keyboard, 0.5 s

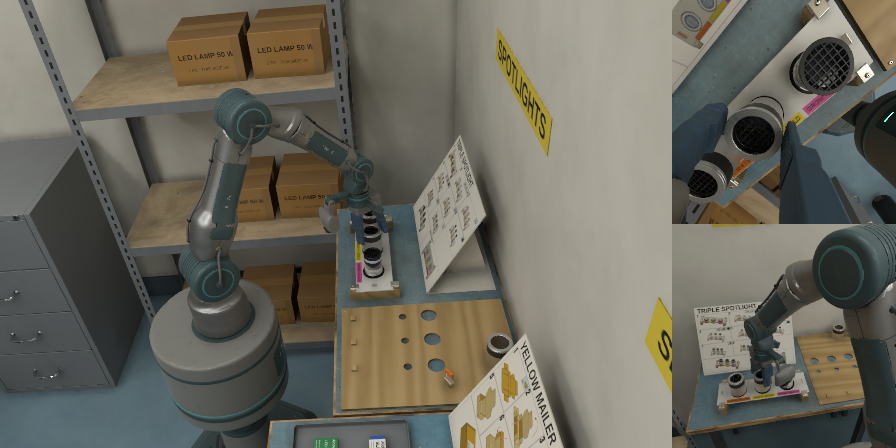R -32 1091 1378, -1 100 0, -87 0 -50, 67. Base. Camera 1183, -6 60 80, 99 10 0

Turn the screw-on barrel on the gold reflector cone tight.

> d25 s12 q54
